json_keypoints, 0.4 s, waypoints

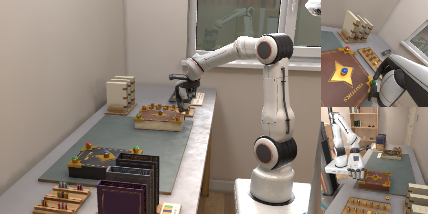R 433 -456 872, 4 -5 -100, 35 -94 6, 4, tips 24 46 154, 26 80 157, 10 64 89, -14 61 80, -31 59 72. Base. Camera 297 1259 1423, 13 -95 -30, -99 -14 1
{"arm": {"points": [428.7, -449.9, 991.3, 428.7, -444.9, 870.8, 437.2, -467.8, 872.4], "thumb": [24.0, 46.1, 154.4], "index": [25.7, 80.3, 157.0], "middle": [9.5, 63.5, 89.2], "ring": [-14.4, 61.2, 79.7], "little": [-31.2, 59.4, 72.2]}, "base": [0.0, 0.0, 0.000]}

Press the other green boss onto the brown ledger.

{"arm": {"points": [429.6, -449.3, 992.0, 429.1, -445.1, 871.7, 436.3, -464.3, 872.7], "thumb": [23.9, 47.6, 155.0], "index": [25.6, 79.2, 157.4], "middle": [9.5, 63.6, 89.1], "ring": [-14.6, 61.6, 79.3], "little": [-30.6, 59.4, 72.1]}, "base": [0.1, 0.0, 0.000]}
